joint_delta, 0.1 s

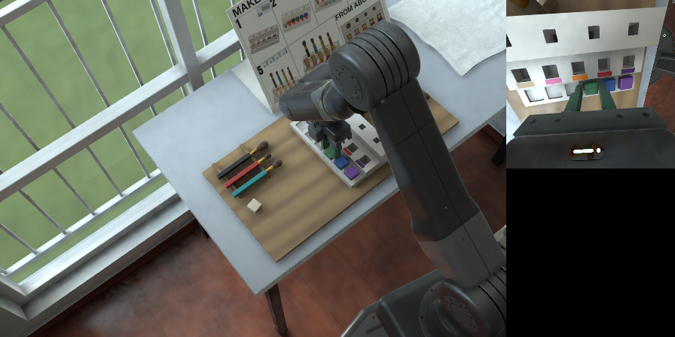R joints -11 54 86 0 49 89, 542 25 46, -15 -3 -99, -97 -21 15, 31. Torso joints 419. Base. Camera -56 379 1251, 46 -12 -88, -42 -90 -10

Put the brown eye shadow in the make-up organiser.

R501490498500511499500 B500500500
